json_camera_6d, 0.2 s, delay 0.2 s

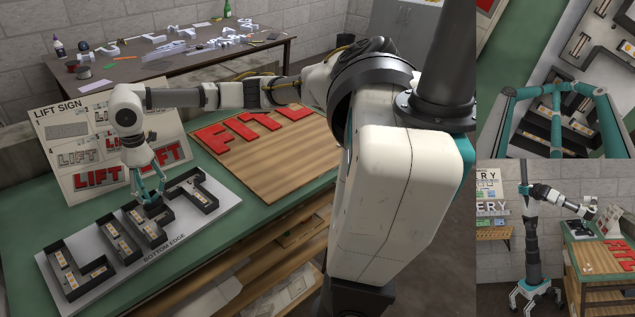R -258 120 929, 3 80 60, 67 43 -61, 0, tips 0 -5 199, 7 3 199, -3 3 200. Base. Camera 1549, -3 -80 -60
{"arm": {"position": [-0.258, 0.120, 0.929], "rotation": [0.745, -0.418, 0.521, 0.667, 0.432, -0.607], "gripper": 0.000, "thumb": [0.000, -0.005, 0.199], "index": [0.007, 0.003, 0.199], "middle": [-0.003, 0.003, 0.200]}, "base": [0.000, 0.000, 0.000]}

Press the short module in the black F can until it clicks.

{"arm": {"position": [-0.257, 0.131, 0.938], "rotation": [0.745, -0.419, 0.519, 0.667, 0.432, -0.607], "gripper": 0.000, "thumb": [0.000, 0.004, 0.196], "index": [-0.004, -0.002, 0.195], "middle": [0.009, -0.005, 0.194]}, "base": [0.000, 0.000, 0.000]}
